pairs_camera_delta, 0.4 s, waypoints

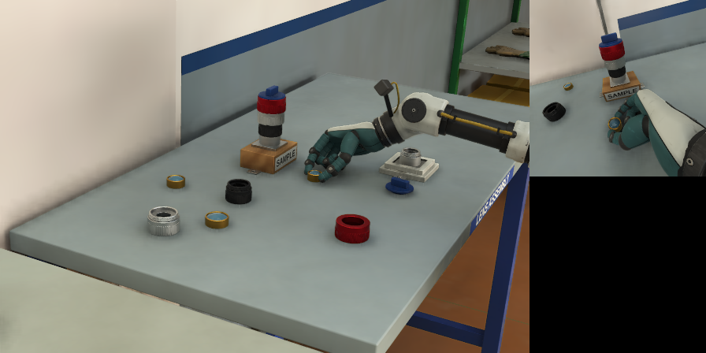R 99 -9 1574, -62 77 -19, -61 -31 73, 13, tips 15 27 124, 15 68 125, 6 43 74, -10 40 66, -21 39 60. Base. Camera 575, 4 -93 -36

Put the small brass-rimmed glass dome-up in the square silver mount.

position x=+0 y=-2 z=-1 grip=-13 thumb thumb_x=+1 thumb_y=+14 thumb_z=-3 index index_x=+2 index_y=-14 index_z=-3 middle middle_x=+0 middle_y=+0 middle_z=-3 ring ring_x=+0 ring_y=+0 ring_z=-3 little little_x=+0 little_y=+0 little_z=-3 | base forward=+0 left=+0 turn_left=+0.0
